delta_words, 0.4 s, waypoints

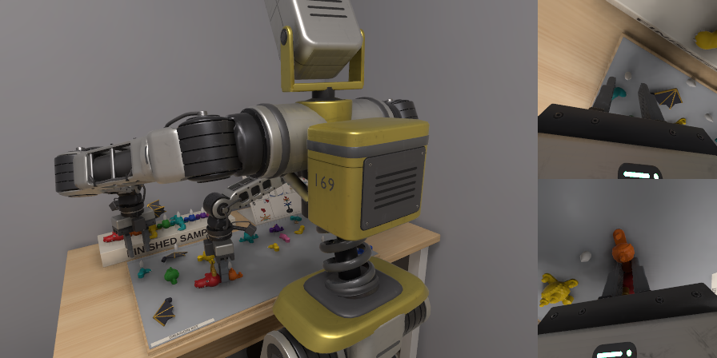R -147 488 748, -1 100 0, 33 0 -94, 16. L -418 448 839, 0 100 -1, 70 1 71, 38. Base. Camera 516, -1 27 96, 100 4 0

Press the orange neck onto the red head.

R up 6 tipaway 0 close 16 L right 0 B500500500
